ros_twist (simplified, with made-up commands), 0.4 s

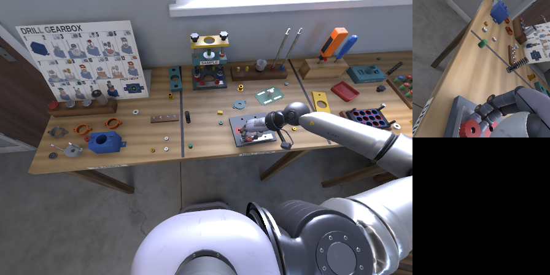R 385 -207 41, -1 -2 -100, 36 93 -2, 15, tips 12 26 104, 21 55 105, 5 52 105, -9 36 47. Base. Head -6 63. Camera 114 -8 610, 45 -4 -89, -10 -99 0

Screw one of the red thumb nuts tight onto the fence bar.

twist: {linear: {x: 0.002, y: 0.001, z: 0.000}, angular: {x: 0.01, y: 0.00, z: -0.15}}
gripper: {position: 0.000}
thumb: {thumb_x: 0.002, thumb_y: -0.003, thumb_z: 0.001}
index: {index_x: 0.000, index_y: 0.000, index_z: 0.000}
middle: {middle_x: 0.000, middle_y: 0.000, middle_z: 0.000}
ring: {ring_x: 0.000, ring_y: 0.000, ring_z: 0.000}
cmd_vel: {linear: {x: 0.000, y: 0.000}, angular: {z: 0.000}}
head: {pan: 0.00, tilt: 0.00}
